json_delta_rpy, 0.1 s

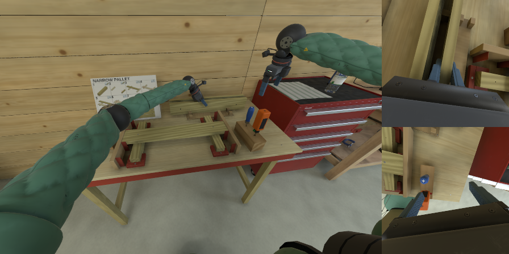R 688 -496 297, 16 -13 -98, 42 -89 19, 110. L 968 -257 76, -1 -60 -80, -100 1 0, 21. Base. Head -9 39. Camera 148 -20 551, 76 -12 -64, -16 -99 0

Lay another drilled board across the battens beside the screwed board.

{"right": {"position": {"x": 1.1, "y": 20.5, "z": -2.7}, "rotation": {"roll": -1.2, "pitch": -1.2, "yaw": 3.0}}, "left": {"position": {"x": 0.2, "y": -0.4, "z": 20.3}, "grip": 0.00}, "base": {"forward": 0.0, "left": 0.1, "turn_left": 0.1}}
